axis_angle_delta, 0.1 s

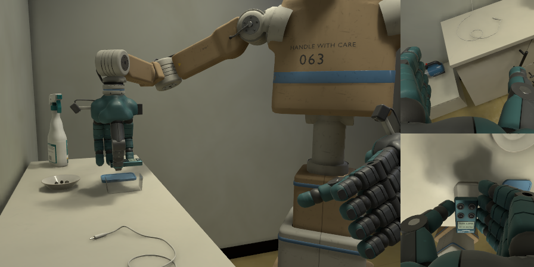R 397 -535 95, 0 1 -100, -70 -71 -1, 41, tips 0 -36 180, 43 30 183, 14 30 183, -14 30 183, -43 30 183. L 582 51 106, 50 -76 -40, -86 -47 -19, 156, tips 0 97 180, 43 -94 184, 14 -94 184, -14 -94 184, -43 -94 184. Camera 1162 86 302, -90 -42 -14, -42 91 0

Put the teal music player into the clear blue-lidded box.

right position: 0.0 -0.1 -0.3; gripper: 2.6; thumb: 0.0 1.2 -0.3; index: 0.0 -0.5 -0.2; middle: 0.0 -0.7 -0.2; ring: 0.0 -0.7 -0.2; little: 0.0 -0.7 -0.2
left position: 0.0 0.0 0.0; thumb: 0.0 0.0 0.0; index: 0.0 0.0 0.0; middle: 0.0 0.0 0.0; ring: 0.0 0.0 0.0; little: 0.0 0.0 0.0
